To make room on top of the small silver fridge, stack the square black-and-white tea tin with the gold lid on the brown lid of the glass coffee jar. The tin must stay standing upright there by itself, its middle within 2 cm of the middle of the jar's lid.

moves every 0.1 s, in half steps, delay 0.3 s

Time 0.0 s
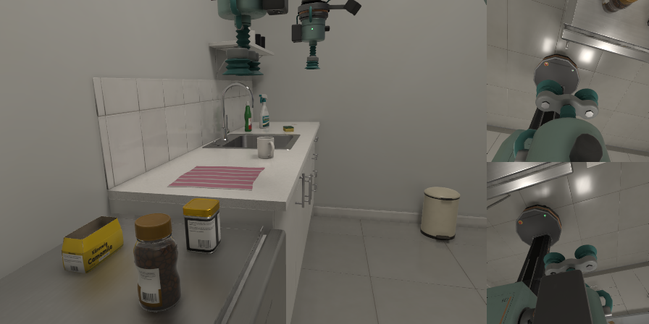C514 R537488442500600501527499596040e569421377 L497493341500600500526500597040e538425277

hold
R496506499498504503500
R492516497495510511500
R485528497490516518500
R477540494487520522500
R473552493486524527500
R470560491485526528500
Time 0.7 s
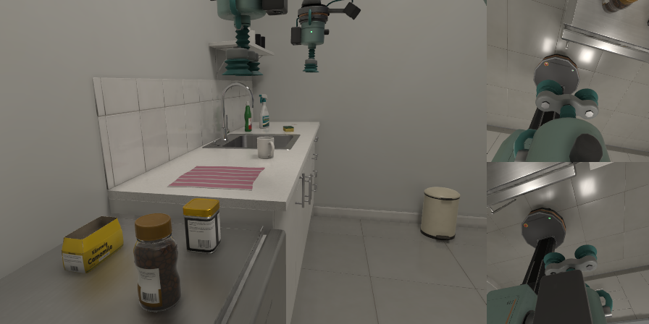C514 R535490442495600498531503595040e570421378 L497493341500600500526500596040e538425277

R468562487486524527500
R469564488486524527500
R469566488485524528500
R471566489483524527500
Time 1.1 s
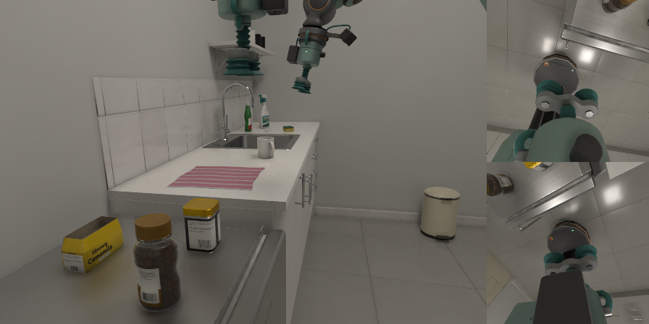C514 R529502440475596490545521587040e571421384 L497493341500600500526500596040e538425277

R471564489486524527500e485522538
R471566489486524527500
R469566488486526527500
R471564489486526527500
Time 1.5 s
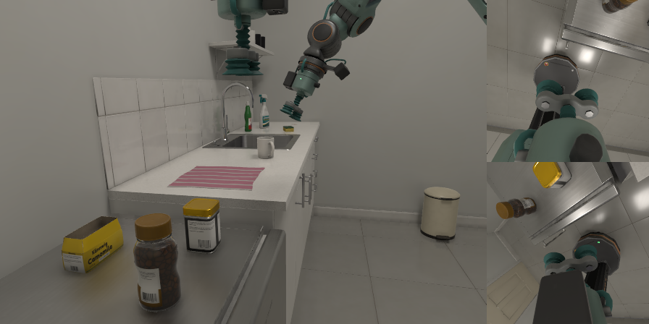C514 R523516438455588485553540575040e570424391 L497493341500600500526500597040e538425277

R473564490486524527500
R471566489485524528500
R470566491485524528500
R469566493486524527500e480568567
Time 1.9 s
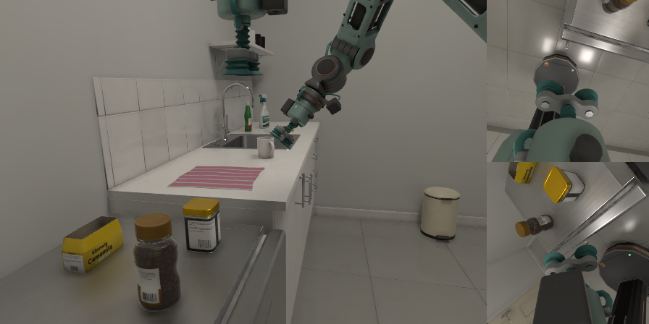C514 R516530436436576487556558559040e566430401 L497493341500600500526500597040e538425277

R469566493486524527500e478576565
R469566493486524527500e482586568
R469564495485524528500e486594566
R468564497485524528500e488604562
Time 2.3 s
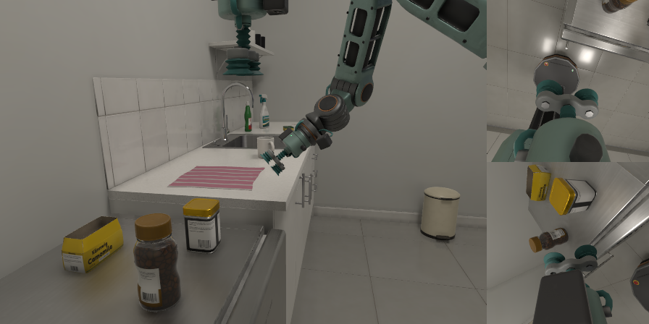C514 R510545434420560492552574542040e563442415 L497493341500600500526500596040e538425277

R467564499486524527500
R465564497486524527500
R464562499486524527500
R462562502486524527500e503624534
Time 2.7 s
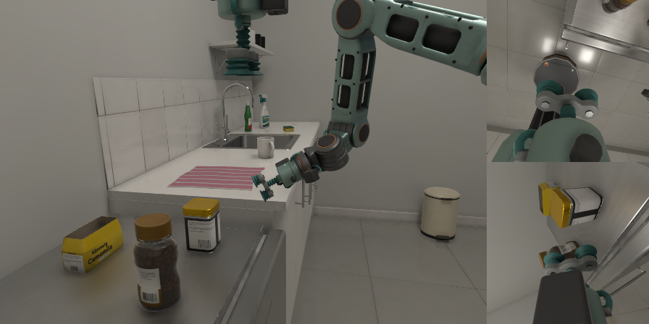C514 R503559432410543501542588524040e559462429 L497493341500600500526500597040e538425277

R465554505486524527500e515622530
R468546507486522527500e518616520
R474534506489518522500e513594509
R480522503493514517500e507572500
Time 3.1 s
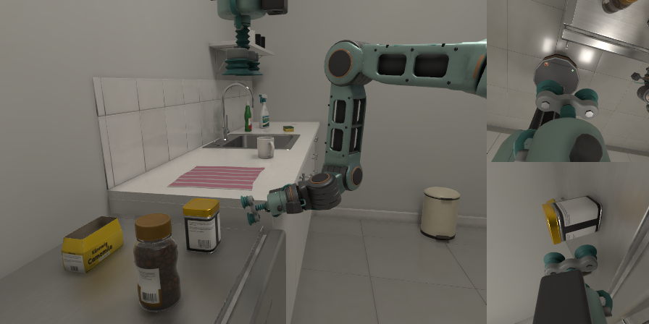C514 R495572432404526515527596508040e558486437 L497493341500600500526500597040e538424277

R489512502495508511500e504544498
Re503518500
R498500499
hold
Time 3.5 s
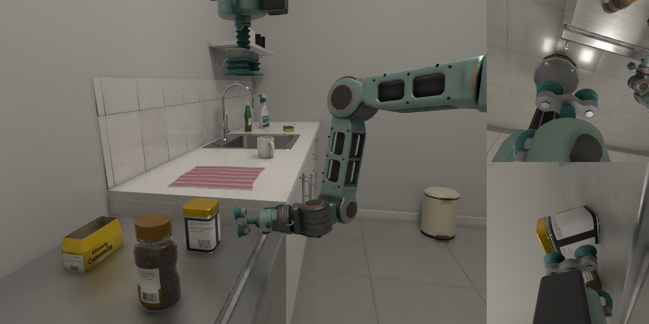C514 R490579433404513526513599497040e561506440 L497493341500600500526500596040e538425277

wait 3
R500500497
hold
hold
R497500500500500500460
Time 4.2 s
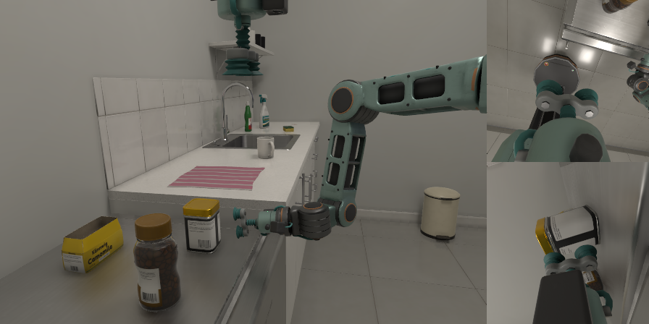C514 R489579433404513526512599497040e561508440 L497493341500600500526500597040e538424277

R483506503
R469514505
R457516509
R450512511
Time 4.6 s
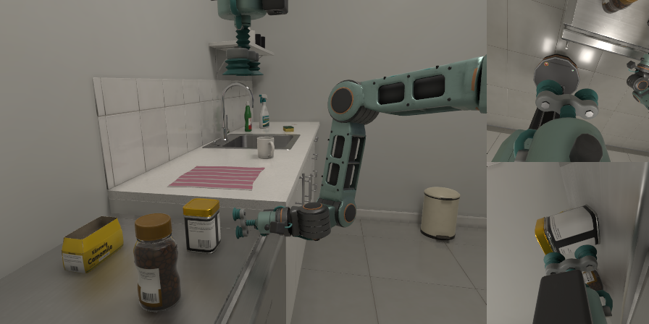C514 R489579433404513526512599497040e561508440 L497493341500600500526500597040e538424277

R456508511
R467504509
R478500507
R487500505
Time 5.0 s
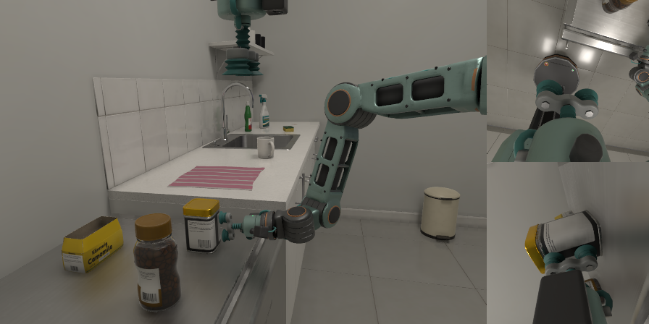C514 R479582435404512526512599497000e559510437 L497493341500600500526500597040e538424277

R492496501
hold
hold
hold
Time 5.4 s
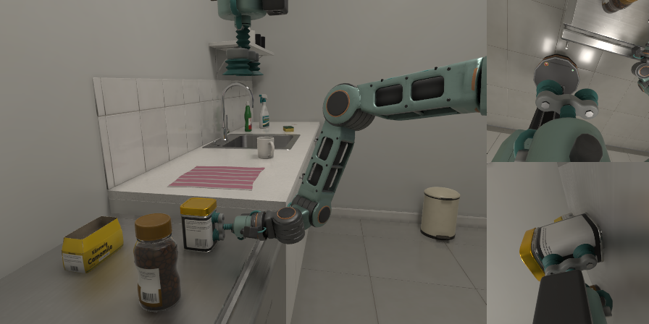C514 R475583437404512526512599496000e557511436 L497493341500600500526500596040e538424277

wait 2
R501482498
R500460497
R499436494
R497420490
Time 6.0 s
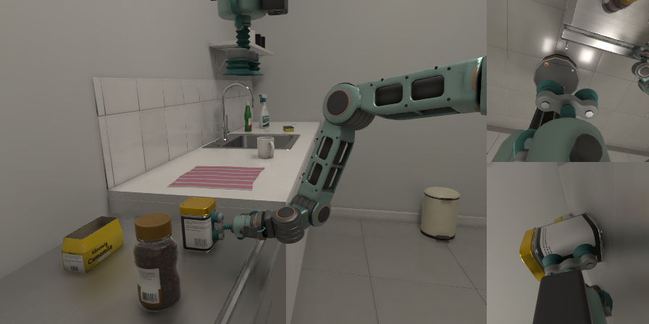C514 R475583437404512526512599496000e557510436 L497493341500600500526500596040e538424277

R495404482
R492394473
R487394459
R484402447
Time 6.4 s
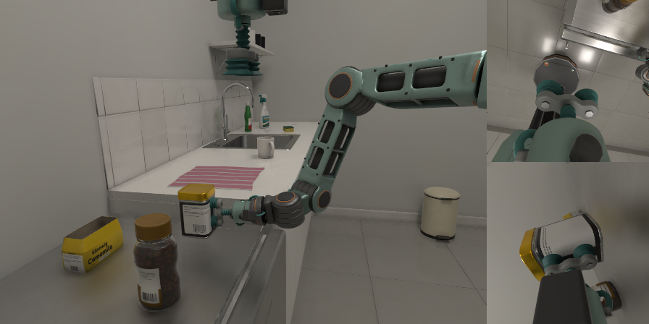C514 R474571436404513526512599497000e560500439 L497493341500600500526500597040e538424277

R481412430
R477426418
R472446407
R471462399
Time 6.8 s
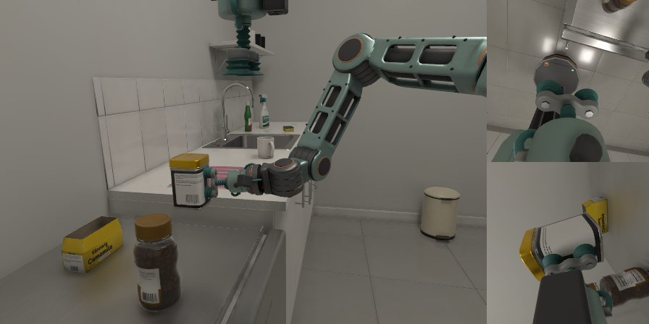C514 R472549428404512526512599497000e564483441 L497493341500600500526500596040e538424277

R472478394
R470492396
R474502408
R480506425
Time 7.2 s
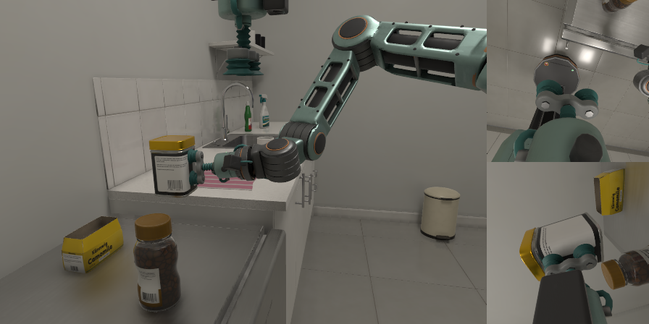C514 R467537409404512526512599497000e560476436 L497493341500600500526500597040e538424277

R486506444
R490506459
R494504477
hold
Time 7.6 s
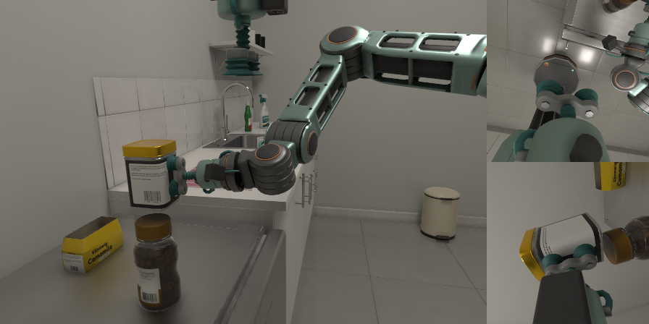C514 R462537389404512526512599497000e551483430 L497493341500600500526500596040e538424277

hold
hold
hold
hold
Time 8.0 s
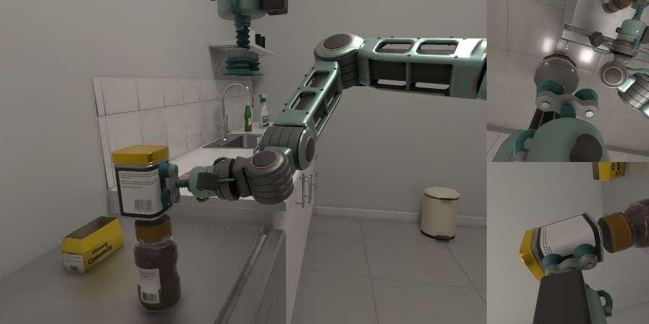C514 R461538383404512526512599497000e548486427 L497493341500600500526500596040e538424277

R503502500
R507506497
R508508496
R507508497
R507508497
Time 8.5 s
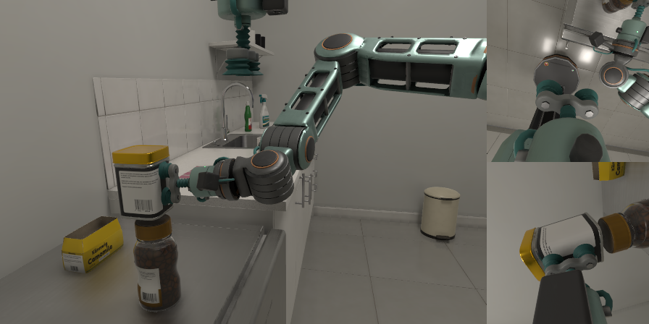C514 R461538383404512526512599497000e548485427 L497493341500600500526500597040e538424277

R504510498
R501510498
R500510500
R501510498
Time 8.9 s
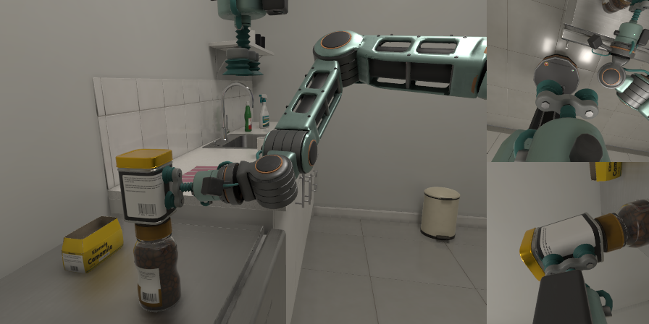C514 R462540383404512526512599497000e547484426 L497493341500600500526500597040e538424277

R500498500
R500498500
hold
hold
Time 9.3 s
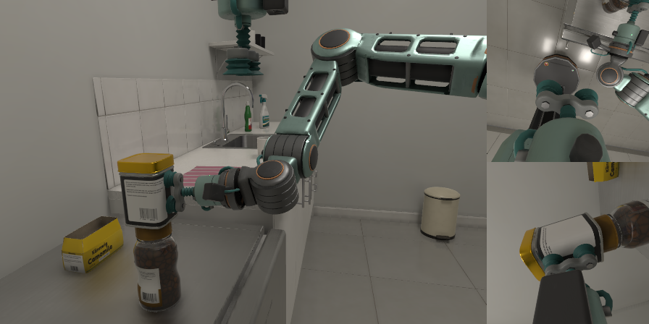C514 R463542383404512526511599497000e546484424 L497493341500600500526500596040e538424277

hold
hold
R500500497500500500530
hold
hold
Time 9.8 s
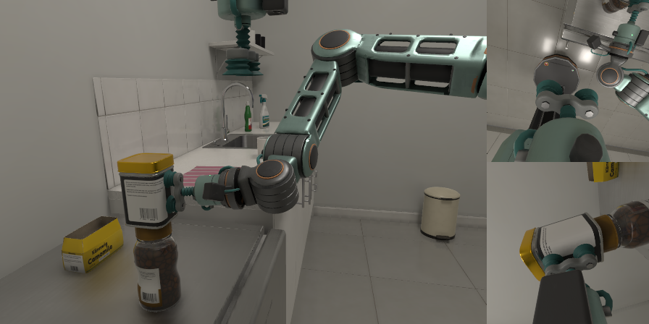C514 R463542383404512526512599497000e546484425 L497493341500600500526500597040e538424277

hold
hold
hold
R502500501
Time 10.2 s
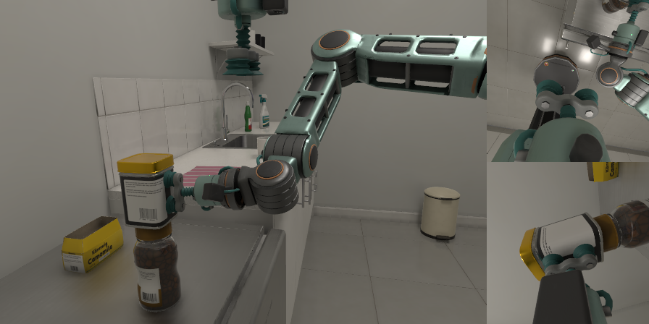C514 R463542383404512526512599497040e546484425 L497493341500600500526500597040e538424277

R506498499
R515498496
R531496490
R549494486
R561492482
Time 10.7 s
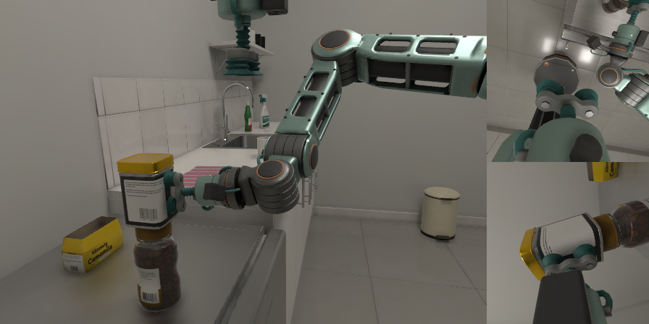C514 R463541383404512526512599497040e546484425 L497493341500600500526500596040e538424277

R565492480
R557494481
R541496487
R522498493
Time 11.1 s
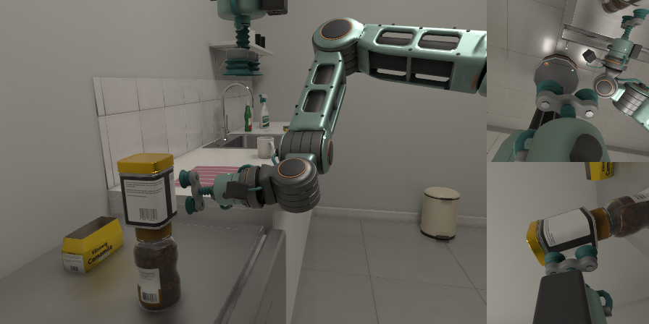C514 R473540380404512526512599497040e546478423 L497493341500600500526500597040e538424277

hold
hold
hold
hold
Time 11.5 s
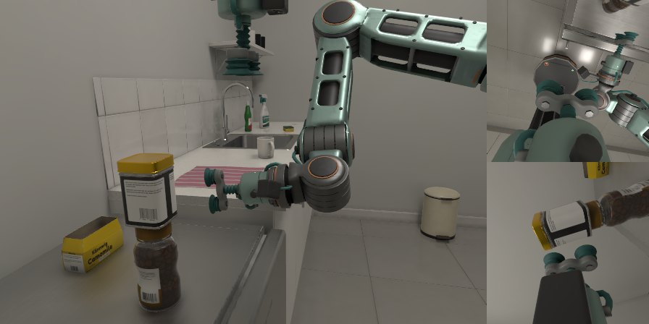C514 R482539377404512526512599497040e545472419 L497493341500600500526500597040e538424277

hold
hold
hold
hold
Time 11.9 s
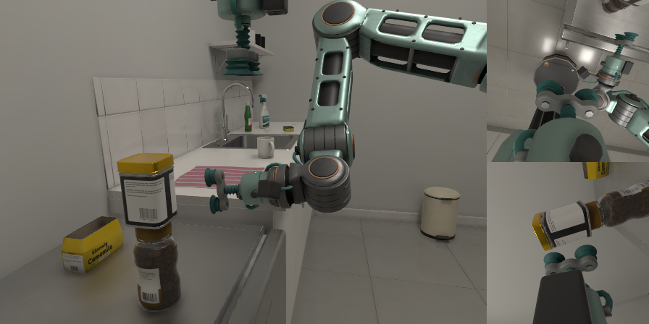C514 R482539377404512526512599497040e545472419 L497493341500600500526500596040e538424277

hold
hold
hold
hold
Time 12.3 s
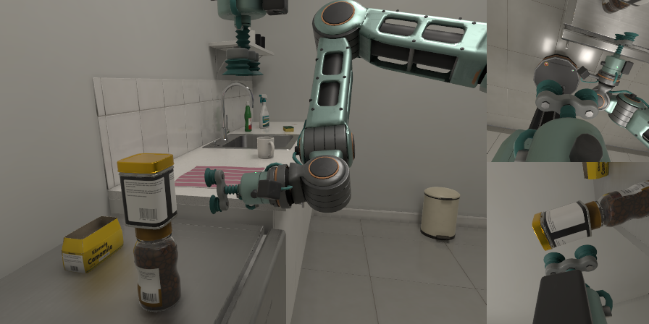C514 R482539377404512526512599497040e545472419 L497493341500600500526500596040e538424277

hold
hold
hold
hold
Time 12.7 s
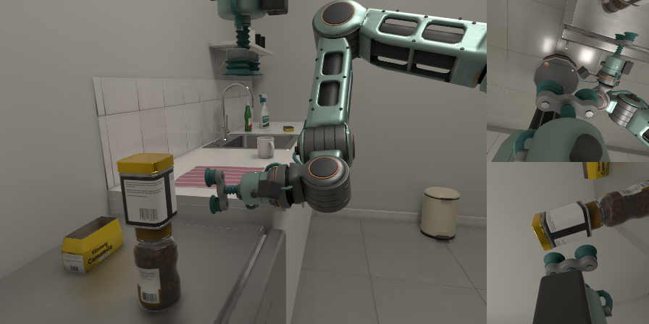C514 R482540377404512526512599497040e545472419 L497493341500600500526500596040e538424277

done
